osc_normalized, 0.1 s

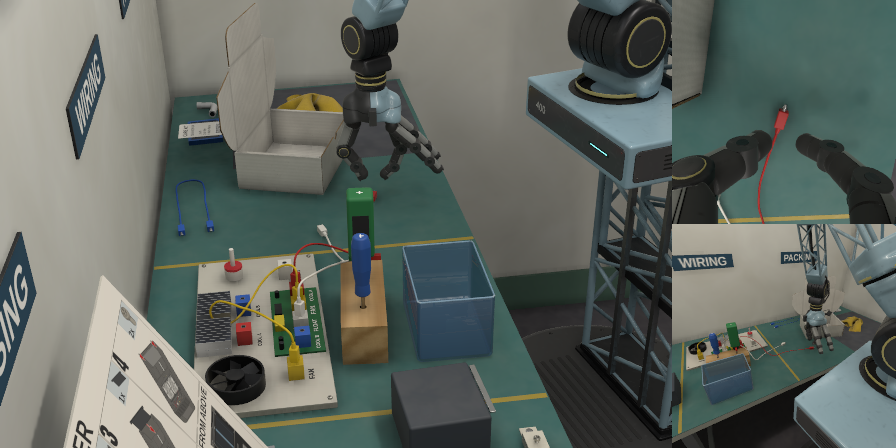R 468 -188 70, 0 0 -100, -95 30 0, 22, tips 0 -24 176, 30 124 157, 0 22 178, -30 124 157. Base. Camera 1009 1405 893, -24 -84 -49, -95 30 -5

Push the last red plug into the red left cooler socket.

[0.003, 0.000, -0.031, 0.000, 0.000, -0.039, 0.71, 0.000, 0.000, 0.000, 0.000, 0.000, 0.000, 0.000, 0.000, 0.000, 0.000, 0.000, 0.000, 0.000, 0.000, 0.000]
